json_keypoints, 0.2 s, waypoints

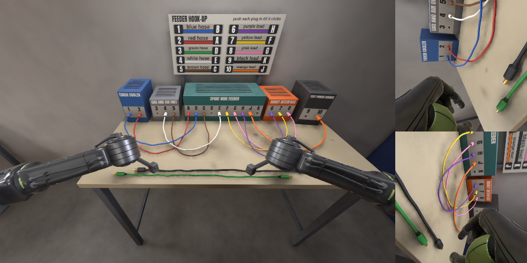R 468 -331 102, 0 -71 -71, 100 -1 1, 14, tips 15 27 124, 15 67 125, 7 43 74, -10 40 66, -22 39 59. L 471 314 105, 0 71 -70, -100 0 0, 13, tips 15 -27 124, 16 -67 125, 6 -43 74, -10 -41 66, -21 -39 59. Base. Camera 109 1 516, 79 1 -62, 1 -100 0
{"right": {"points": [468.4, -246.1, 186.9, 451.7, -330.6, 101.6, 485.2, -330.9, 102.0], "thumb": [15.2, 26.8, 124.2], "index": [14.8, 67.5, 125.1], "middle": [6.5, 43.1, 74.2], "ring": [-10.1, 40.1, 65.8], "little": [-21.6, 39.2, 59.3]}, "left": {"points": [470.8, 228.8, 189.5, 454.6, 314.0, 104.9, 488.0, 313.9, 105.0], "thumb": [15.1, -26.6, 124.0], "index": [15.6, -66.6, 125.0], "middle": [5.9, -43.4, 73.7], "ring": [-9.8, -40.7, 65.8], "little": [-21.4, -39.3, 59.3]}, "base": [0.0, 0.0, 0.000]}

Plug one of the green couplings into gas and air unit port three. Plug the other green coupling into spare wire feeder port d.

{"right": {"points": [467.6, -246.2, 174.8, 451.2, -330.6, 89.6, 483.9, -331.0, 89.9], "thumb": [15.2, 27.8, 124.2], "index": [14.6, 67.1, 125.0], "middle": [6.4, 43.4, 73.7], "ring": [-10.2, 40.2, 65.6], "little": [-21.3, 39.3, 59.4]}, "left": {"points": [470.8, 227.7, 177.4, 454.9, 312.9, 92.8, 487.9, 312.8, 93.0], "thumb": [14.9, -26.6, 124.0], "index": [15.5, -66.3, 125.0], "middle": [5.8, -43.2, 73.8], "ring": [-9.8, -40.6, 65.5], "little": [-21.2, -39.4, 59.4]}, "base": [0.1, 0.0, 0.000]}
